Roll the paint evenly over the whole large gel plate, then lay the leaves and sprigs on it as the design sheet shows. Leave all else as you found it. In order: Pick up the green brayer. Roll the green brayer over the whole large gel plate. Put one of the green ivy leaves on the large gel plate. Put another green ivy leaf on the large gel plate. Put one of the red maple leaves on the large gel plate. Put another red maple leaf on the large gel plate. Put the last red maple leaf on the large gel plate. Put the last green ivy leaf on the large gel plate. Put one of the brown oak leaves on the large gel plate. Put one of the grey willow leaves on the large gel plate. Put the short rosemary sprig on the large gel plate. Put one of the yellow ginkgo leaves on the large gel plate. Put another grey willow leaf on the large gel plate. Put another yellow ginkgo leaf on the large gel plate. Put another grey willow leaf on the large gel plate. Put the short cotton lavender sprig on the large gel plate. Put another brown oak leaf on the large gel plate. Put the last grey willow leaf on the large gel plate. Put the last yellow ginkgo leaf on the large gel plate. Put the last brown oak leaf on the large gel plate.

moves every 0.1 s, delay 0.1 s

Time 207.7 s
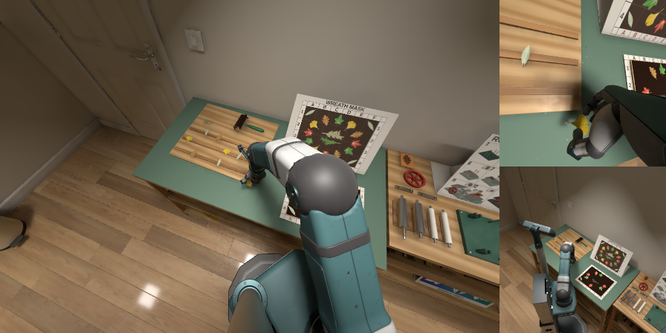C560 R501687333445579473576560525019t517522607i517568608m506543570e528565277 E558560

R515502475485536487500
R514503475486535485500
R514503475487534483500
R514503475487534481500
R513504475488533478500
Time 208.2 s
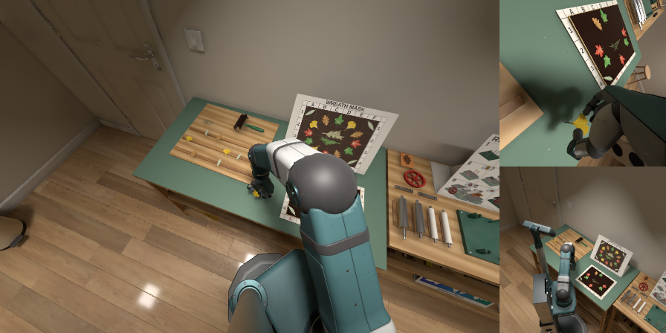C560 R511689320454588488581535452019t517522607i517568608m506543570e528567278 E558560

R512504477489530477500
R510503481491524480500
R507502487493517485500
R504502493496509491500
hold
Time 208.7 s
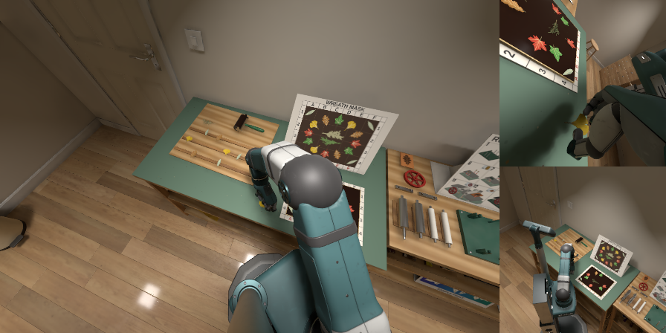C560 R517690310481598488557501418019t517522607i517568608m506543570e526572282 E558560

hold
hold
B500500497
B499500486
B497500471
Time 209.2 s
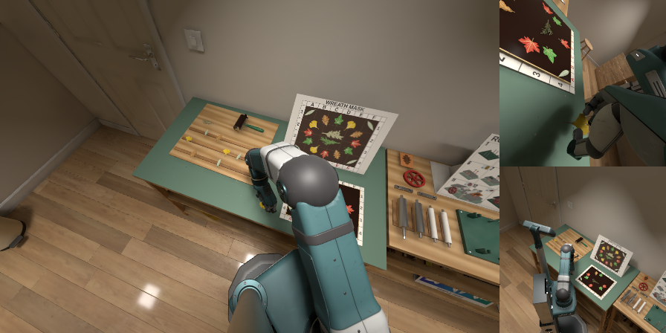C560 R517691310482598487556500417019t517522607i517568608m506543570e526573282 E558560

B496500455
R501500500 B495500443
B494500433
B494500428
R501499499 B494500425
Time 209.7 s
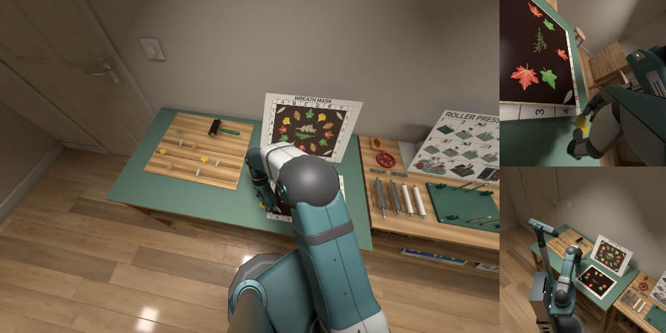C560 R517691310482598487556500417019t517522607i517568608m506543570e524573282 E558560

B493500427
B493500432
B495500441
B496500453
B497500467
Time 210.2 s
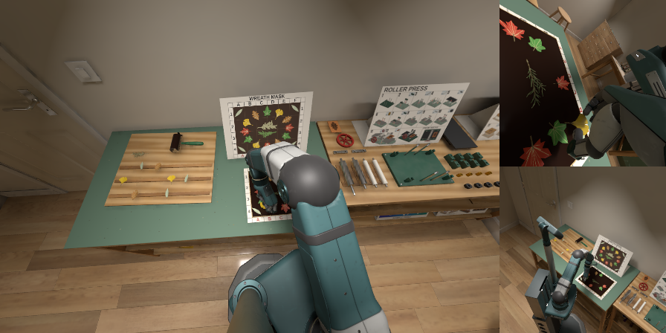C560 R518691310482598487556500417019t517522607i517568608m506543570e526572281 E558560

R499500500 B498500483
R498500500
hold
R499500499
hold
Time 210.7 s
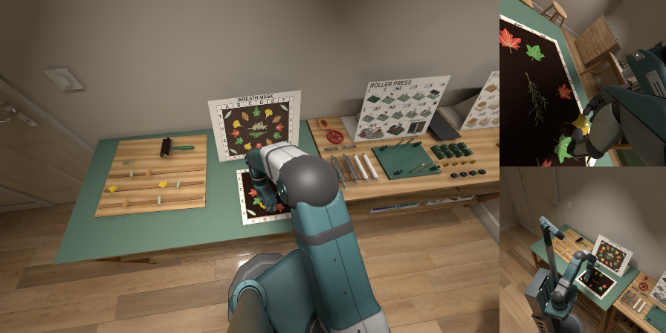C560 R517691310482598487556500417019t517522607i517568608m506543570e526573282 E558560

hold
hold
R509499500499499502500
R516499500498499504500
R514505501498499504500
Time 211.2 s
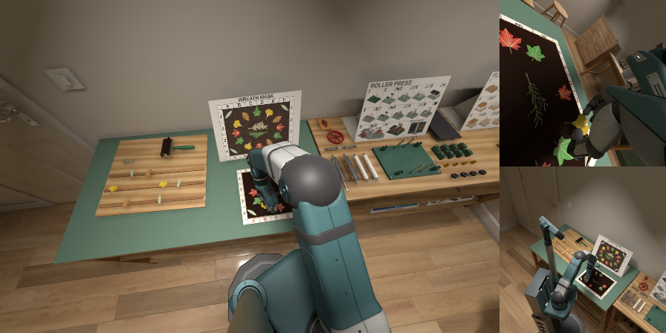C560 R520690310480597486557500418019t517522607i517568608m506543570e529572282 E558560

R507512500
R502513500499500500500
R500510500
R499507499
R498505498
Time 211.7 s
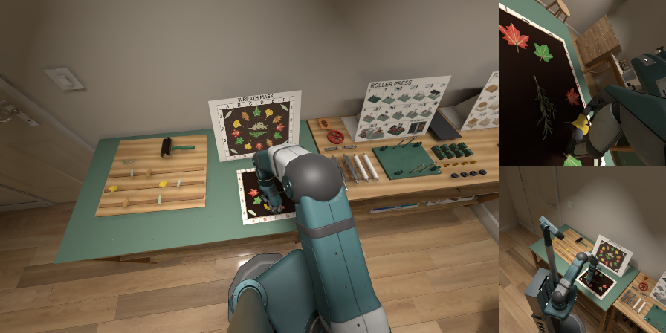C560 R522696310478596484557500418019t517522607i517568608m506543570e529576284 E558560

Ri500499500
Rt500499500i500501500
R500500500t500496501i500503500
Rt499494501i499505500
Rt499497500i499506500m500500502
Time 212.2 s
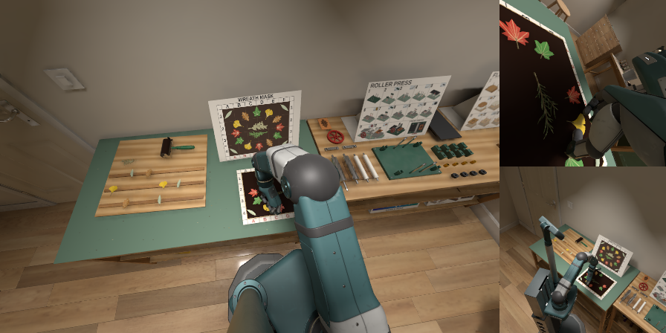C560 R522697309478596484558500418023t517519607i517571608m506543570e529576285 E558560

Rt500500499m500500503
hold
Rm500500502
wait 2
R498490502501497503500t500505500i501495500
R494480506503493506500
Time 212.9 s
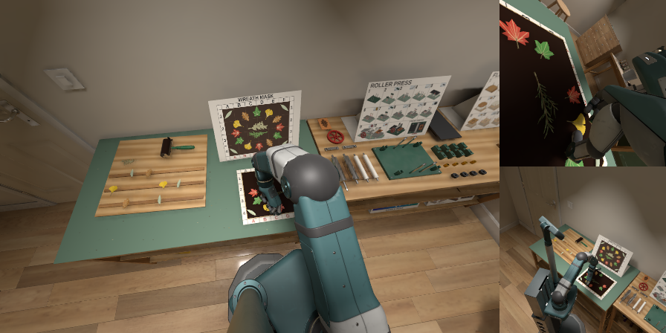C560 R522697309478596484558500418025t517519606i516575608m506543574e529576285 E558560

R486482513506484513500t500504500
R479490520508474520500
R475493524509469522500t500499500
R474494525510467521500t500498500i500498499m500500499
R474494525511466519500t500501500i500500499m500500501
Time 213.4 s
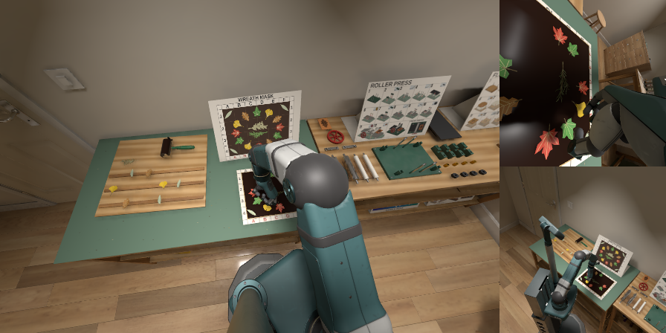C560 R513689317459590484578525443018t517523607i517570608m506543574e528569280 E558560

R474494525511466518500t500501500
R474494526512465516500i500501500m500500501
R473494526512465514500
R473495525513465512500
R473496525513464511500
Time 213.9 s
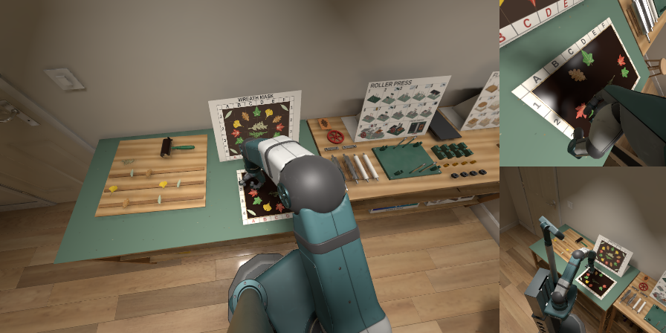C560 R498686330447580470582556505018t517524607i517570607m506543575e525568278 E558560

R473497525514464509500
R472497524514464507500
R471497524515463506500
R471498523516463504500
R471498523517464503500
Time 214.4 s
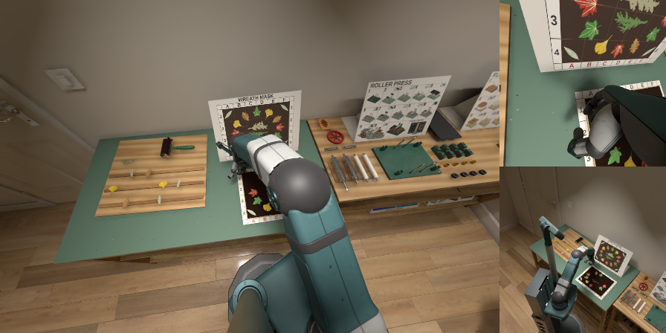C560 R484684343461581457548558566018t517524607i517570607m506543575e521571279 E558560

R470498523518464502500
R470498522518464500500
R470498521519465498500
R470498520520465497500
R470498520521466496500
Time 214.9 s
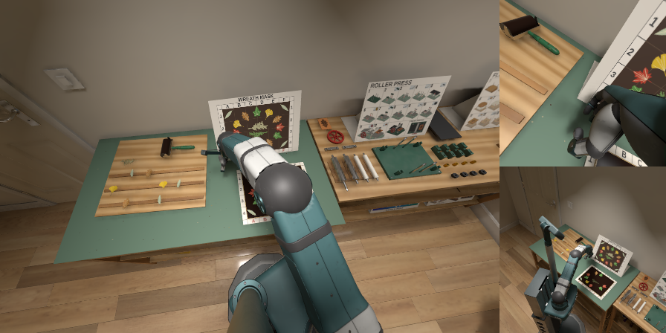C560 R468683356489595470486529595018t517524607i517570607m506543575e514578280 E558560

R470501520521467495500
R472504518521469494500
R478510514518476495500
R485515509512485496500
R493512504506493498500
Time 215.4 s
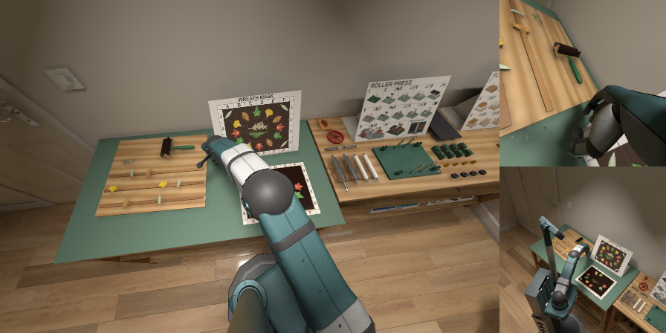C560 R456685367508600503440502580018t517524607i517570607m506543575e509586281 E558560

R498505501
R500500500501500500500
hold
hold
B501500508
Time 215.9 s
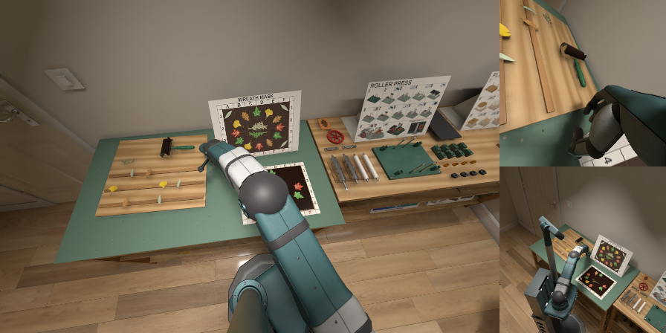C560 R454688368509599507437500578018t517524607i517570607m506543575e508587281 E558560

B502500522
R499499499 B503500539
R498500499500500500500 B503500553
B504500564
R499500499 B505500571
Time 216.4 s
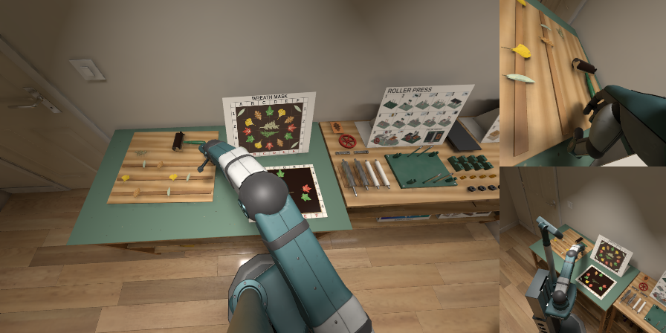C560 R454688368509599506437500578018t517524607i517570607m506543575e508587281 E558560

B506500573
B505500571
B505500566
B504500556
B503500543
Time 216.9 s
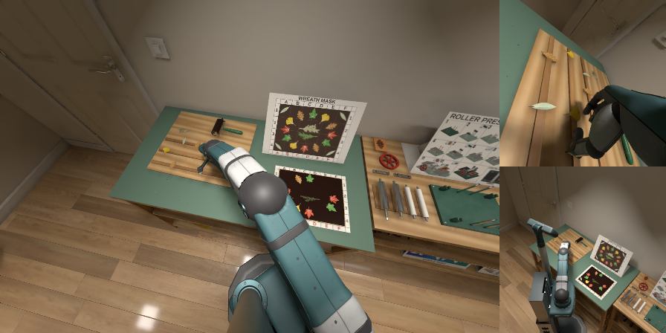C560 R454688368509599506437500578018t517524607i517570607m506543575e508587281 E558560

R501499500 B502500528
R501499500 B501500513
R502500501
hold
hold
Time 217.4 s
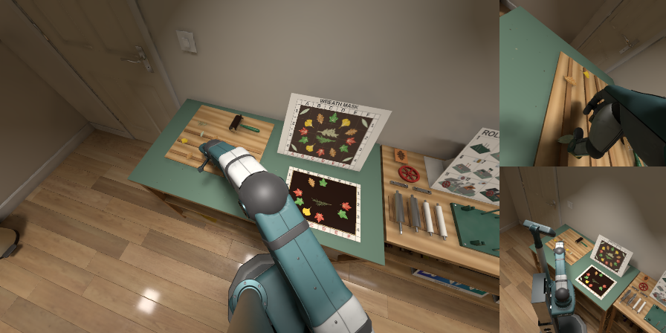C560 R454688368509599506437500578018t517524607i517570607m506543575e508587281 E558560

hold
R507505496501498499500
R514512493502497498500
R513516493502498498500
R508516495501498499500
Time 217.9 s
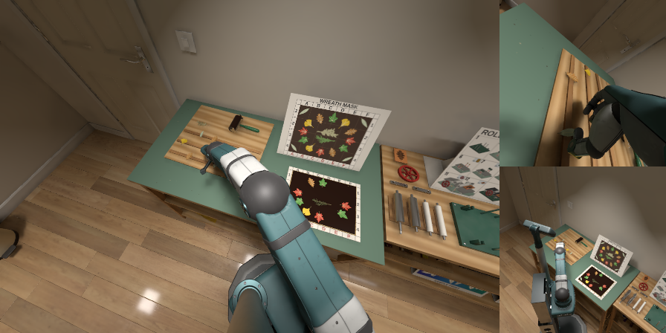C560 R458691366510599509435500576018t517524607i517570607m506543575e509586281 E558560

R504515497
R501511499t500505500i500495500
R500506500500500500500
Rt501504500
Rt501502500i501495500
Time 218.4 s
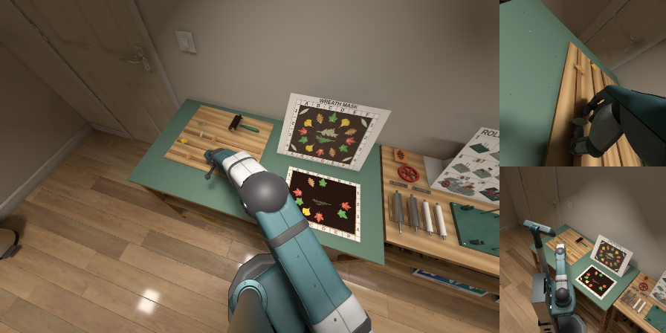C560 R459697365511599509435500576013t517527607i517567607m506543575e509588282 E558560

hold
Rt500502500i500495501
Rt500503500i500495501
Rt500503500i500495500
Rt500503500i501494500
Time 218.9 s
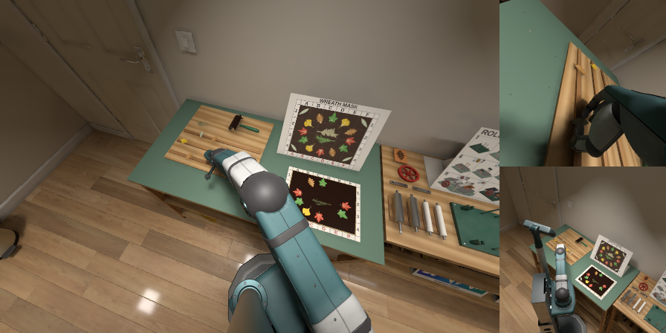C560 R459697366511599509435500576006t518531607i518560609m506543575e509588282 E558560

Rt500503500i501494500
Rt500498500i501494500
Rt500500499i500499498m500500499
Rm500500498
Rm500500497
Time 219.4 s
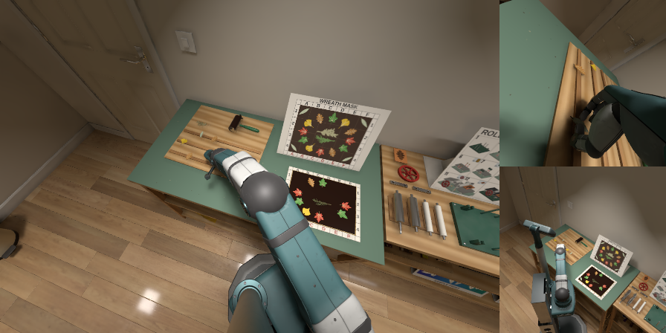C560 R459697366511599509435500576003t518531607i519555609m506543574e509588282 E558560

hold
hold
R500501500
hold
R500501500
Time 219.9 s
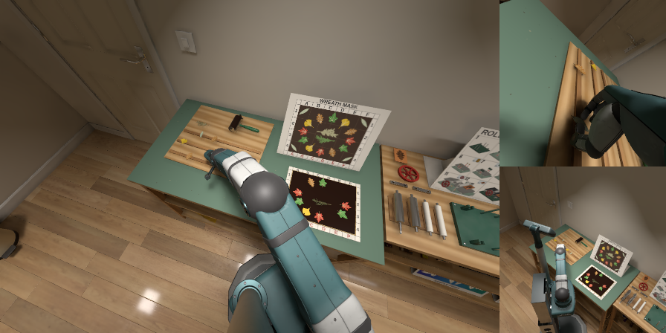C560 R459697366511599509435500576003t518532606i519556608m506543572e509588282 E558560

hold
hold
R504490499498503501500
R509480499495508502500
R521481499489517505500
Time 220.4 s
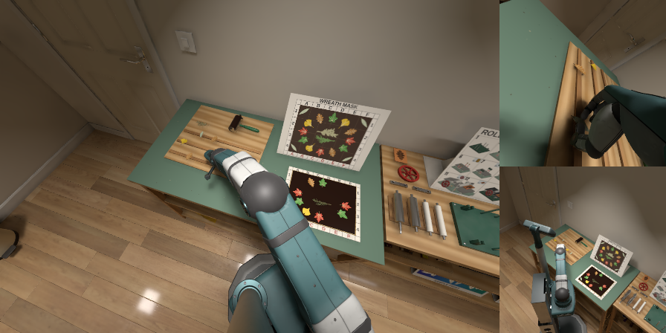C560 R460696365511599508436501577003t518532606i519556608m506543572e509587282 E558560

R533490498483527507500
R539496498481532508500
R540496498481534507500
R541496497482535506500i500499500m500500499
R541496497482536506500
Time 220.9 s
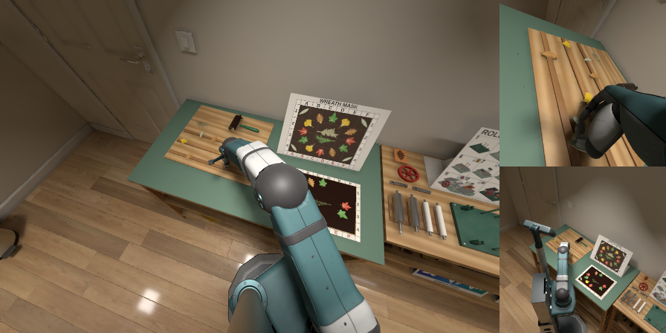C560 R475690363495598479476519595003t518532606i519556608m506543572e517581283 E558560

R541497496483536505500
R541497495484536503500
R541497495485536502500
R540498495485536502500
R540499494486536500500
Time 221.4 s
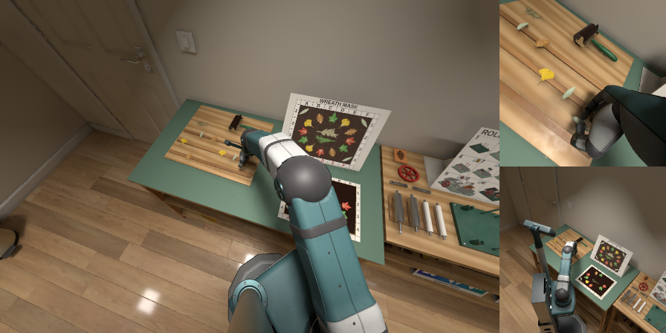C560 R497688359464586464539549578003t518532606i519556608m506543571e529577285 E558560

R540500494486536499500
R539500493486536498500
R538501493486537497500
R538501493487537496500
R537502492487536495500
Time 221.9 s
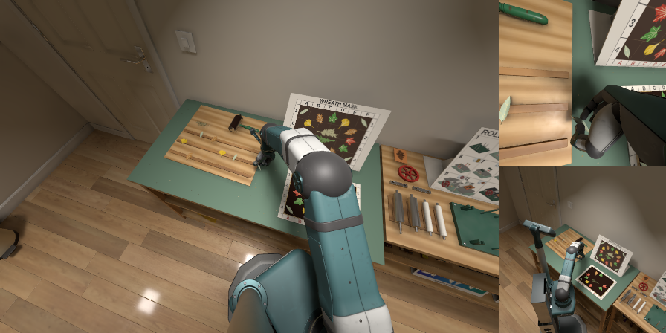C560 R514687356445579473574561529003t518532606i519556608m506543571e536577287 E558560

R536502492487536494500
R536503492487536493500
R536503493487536491500
R535504492486536490500
R534503493486536489500
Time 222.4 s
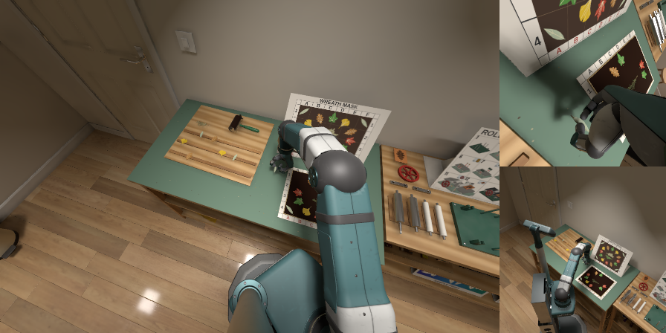C560 R534689353443582493578551463003t518532606i519556608m506543571e545581290 E558560

R534503493486535487500
R535503494486534486500
R533503494486532486500
R527503495488526488500
R519502496491519490500
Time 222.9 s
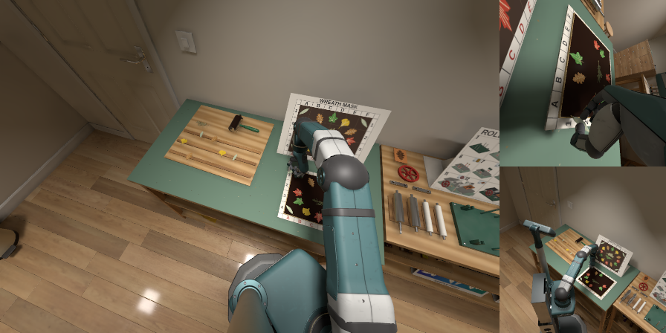C560 R555691349465594501541516410003t518532606i519556608m506543571e555595294 E558560

R509501498
R502501500499503498500
hold
R499500500
R500500500
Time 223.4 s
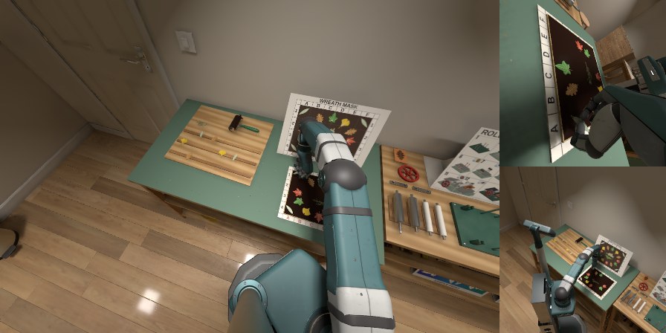C560 R559691349472596500530509405003t518532606i519556608m506543571e556598295 E558560

R500505500
R500511500
R500512500
R500509499
R500505499
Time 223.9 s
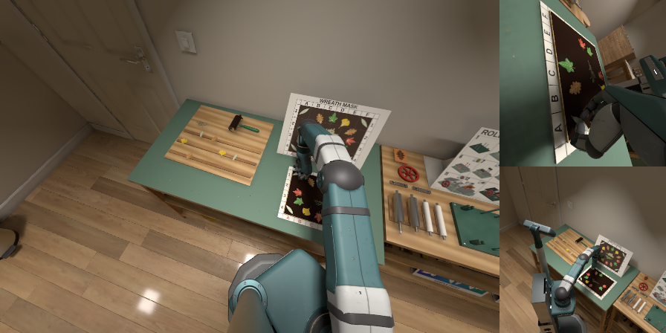C560 R559695349472596500530509405003t518532606i519556608m506543571e556601296 E558560

Rt500499500i500501500
Rt500496501i500504500
Rt499495500i499505500
Rt500498500i499507500m500500502
Rt500501500
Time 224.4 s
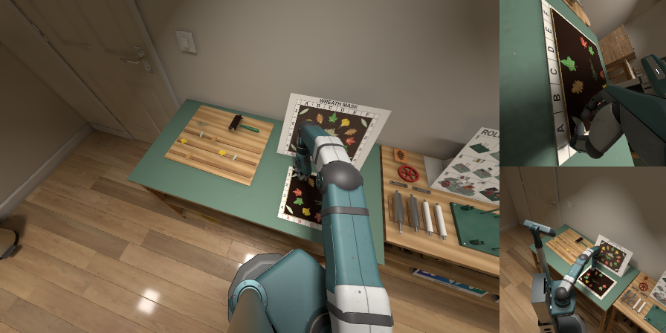C560 R559696349472596500530509405008t517529607i518559608m506543571e556601296 E558560

Rm500500502
Rm500500502
hold
hold
R497489501501496502500t499489501i499511500
R492480503504491505500t498488501i498513500
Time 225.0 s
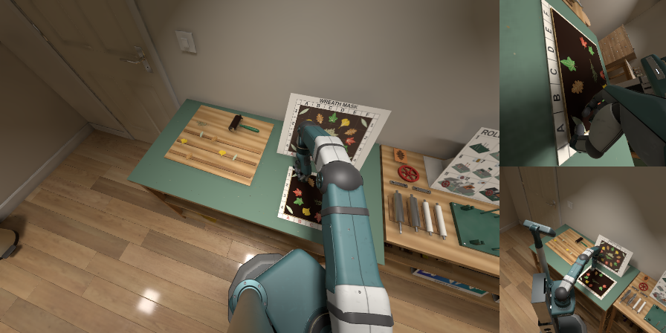C560 R559696349471596500531509405010t517529607i518565608m506543574e556601296 E558560

R481482507508482509500
R473490510512473513500t498495499
R468495512514467515500t499498499
R467495513514465514500t500499499
R467495513514464513500t501499500
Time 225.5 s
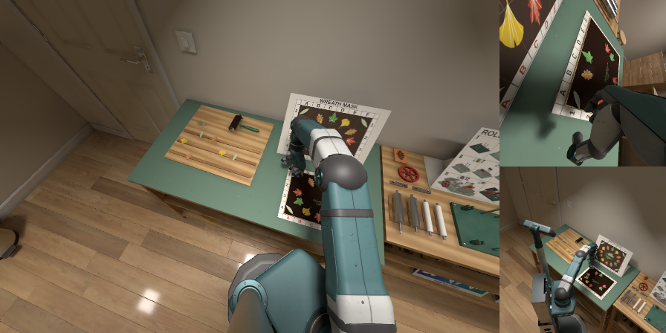C560 R546689353452588500563534430028t515517607i516577608m506543574e551590293 E558560

R468495514514464512500
R467495514514464510500
R467495514514464509500
R467496514513463507500
R467496514513463506500
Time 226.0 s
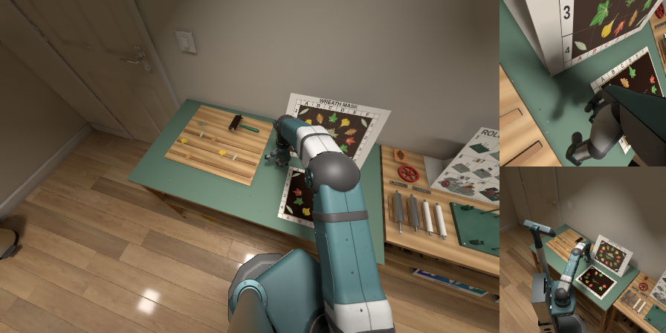C560 R526686361441579481580560499029t516517607i516577608m506543574e541583290 E558560

R466496514514463505500
R466497513514463504500
R465498513514463502500
R465499513514463501500
R464499512514463500500
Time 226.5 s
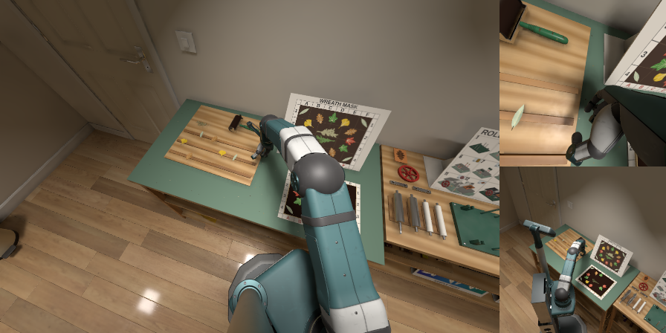C560 R508685368456583465555556562029t516517607i516577608m506543574e534583289 E558560

R464499512515464499500
R464500512515464498500
R463501511516464496500
R462502511516464495500
R462502510517465494500
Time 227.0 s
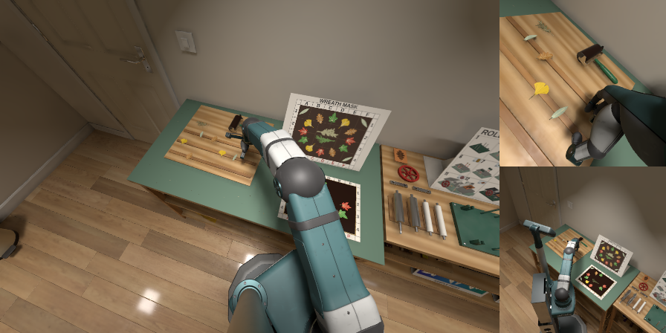C560 R492685374482593467508535593029t516517607i516577608m506543574e527586288 E558560

R462502509518465493500
R462503508519465492500
R463503509519466491500
R464503508519468490500
R470503506516474492500
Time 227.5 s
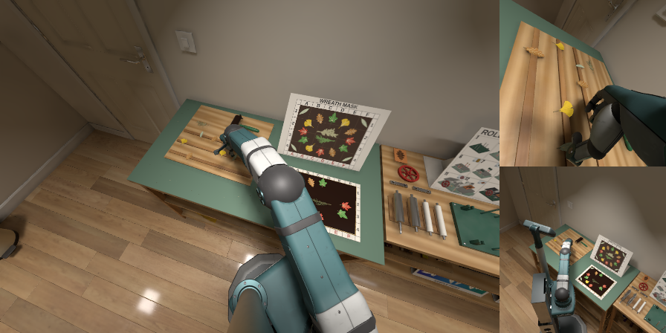C560 R472687381512599501447506584029t516517607i516577608m506543574e516591287 E558560

R479502504513482494500
R489501502507491497500
hold
hold
R499500499500500500500
R499501499
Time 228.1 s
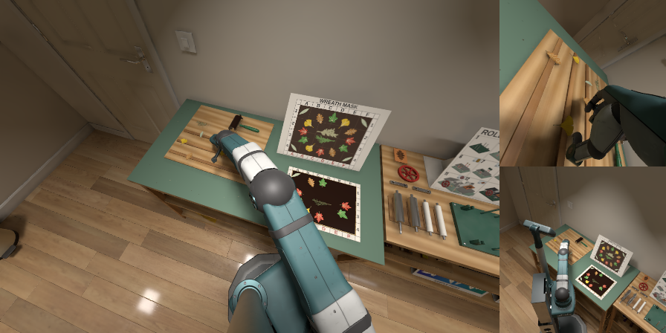C560 R467688383516598514433500574029t516517607i516577608m506543574e514593286 E558560

R499511499499502501500
R499521499498504503500
R500523499
R500517499t501506499i501496499
R500508500
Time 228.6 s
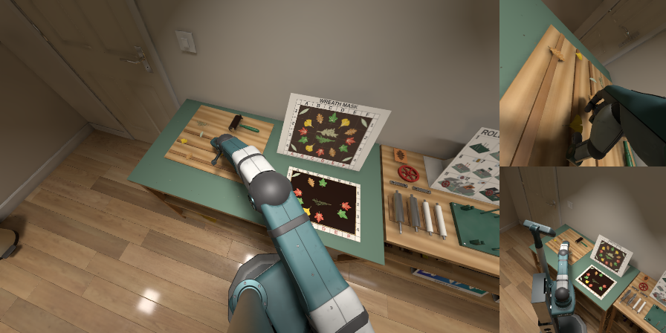C560 R466694382515598512436500577029t516517607i516577608m506543574e513598287 E558560

R500502500i501495500
Ri500495500
Ri500495500
Rt500501500i500495500
Rt499496500i500495500
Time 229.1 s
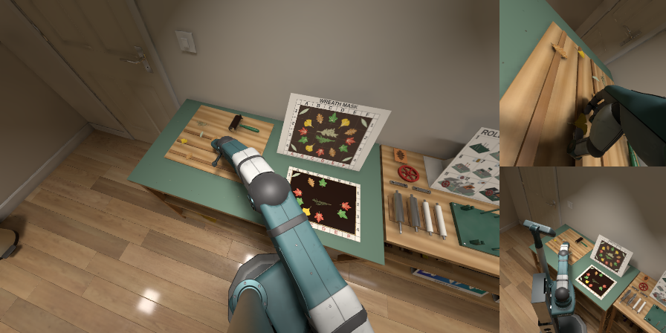C560 R466697382515598512436500577019t517523606i517569607m506543574e513599287 E558560

Rt500499500i500499500
Rt500501500m500500499
Rt500503500i500500499m500500498
Rm500500497
hold
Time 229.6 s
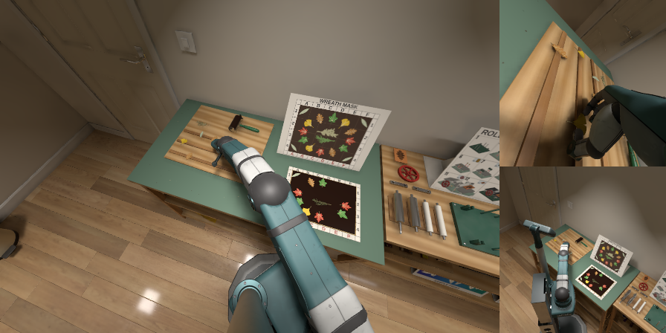C560 R466696382515598512436500577019t517522606i517568608m507543573e513599287 E558560

hold
R500501500i500498500
R500502500m500500499
hold
hold
R506491497500501500500
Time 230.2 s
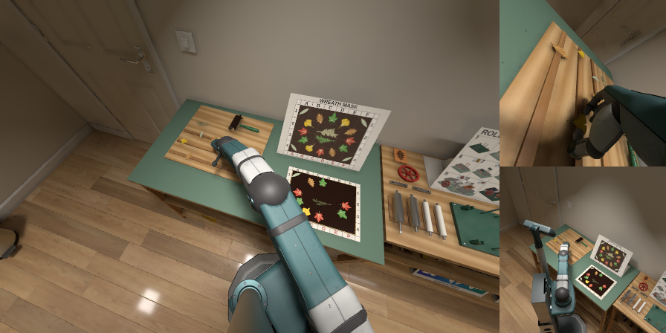C560 R466697382515598512436500577018t517523607i517569608m507543570e513600288 E558560

R515481494
R535482488501502498500
R555491480501502497500
R565496477501503497500
R567497476501504496500
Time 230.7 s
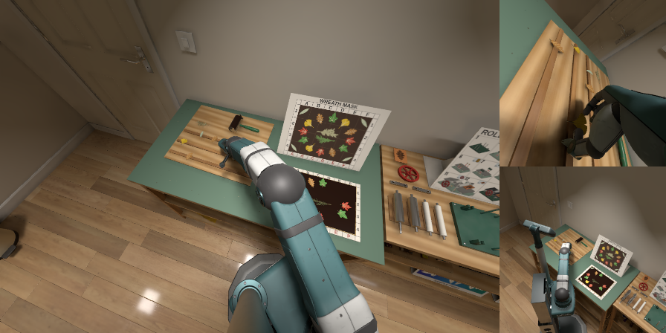C560 R483691376517598514438500579018t517523607i517569608m507543570e521581284 E558560

R568497476501504496500
R569498476501505496500
R569498476501506496500
R569498476500506496500
R569499477500507496500
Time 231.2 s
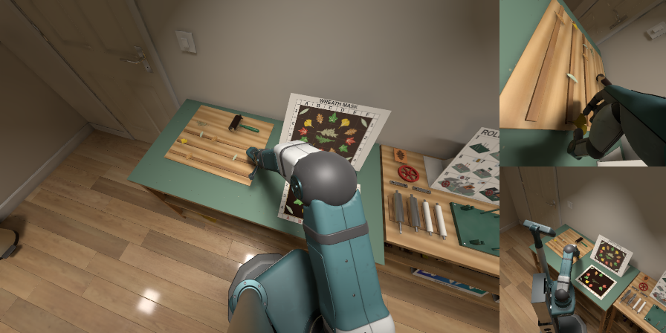C560 R514690364524596515444501583018t517523607i517569608m507543570e533569281 E558560

R570500477500507496500
R571500477500508496500
R570500477500508496500
R570501477500509495500
R571502477500509495500
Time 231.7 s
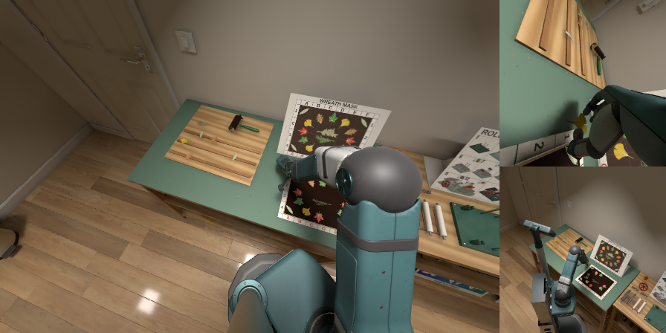C560 R549689351532594512456504590018t517523607i517569608m507543570e548561277 E558560

R571502476500510496500
R571502476499510496500
R570502477499510496500
R568502477499510496500
R558501481499508496500
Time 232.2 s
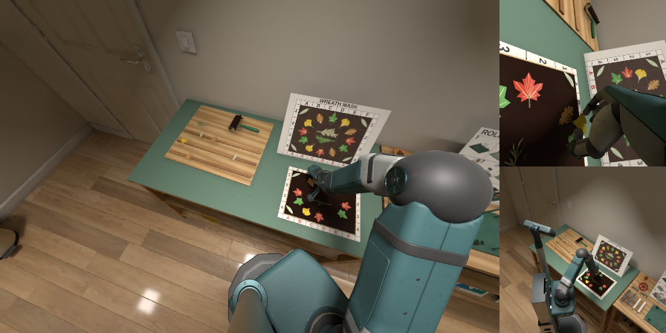C560 R587690337541591504475507596018t517523607i517569608m507543570e568559272 E558560

R543501486499506497500
R525501492
R511500497
hold
hold
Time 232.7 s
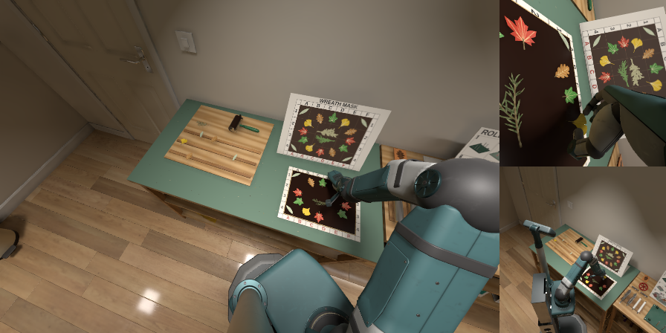C560 R601691332544590500482509598018t517523607i517569608m507543570e573559271 E558560

hold
hold
R501506500501501500500
R501512501
R500513501
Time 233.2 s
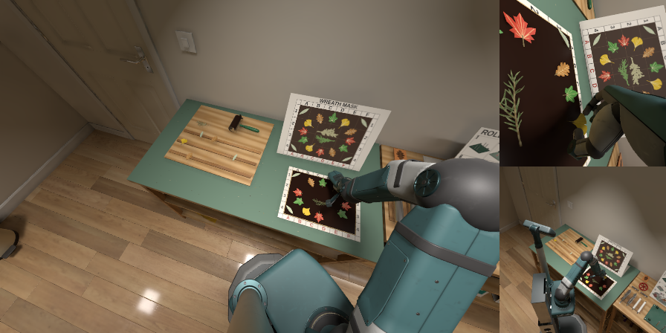C560 R602693332544590500483508598018t517523607i517569608m507543570e574561272 E558560

R500510500
R500506499
R501503499i500499499
R501501500i500499500
Rt500499500i500501500
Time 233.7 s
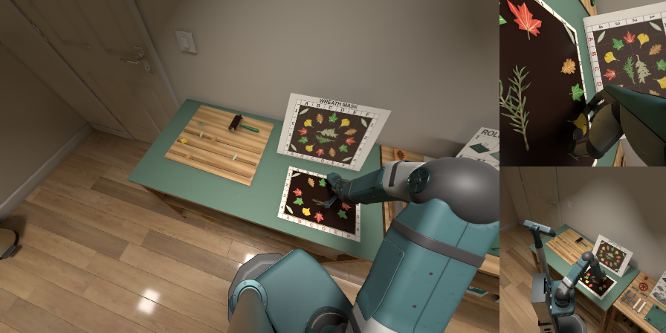C560 R602696332544590500483508598018t517523607i517569608m507543570e575563274 E558560

Rt500496501i500503500
Rt498494501i499505500
Rt499497500i499506500m500500502
Rt500499499m500500503
Rm500500503
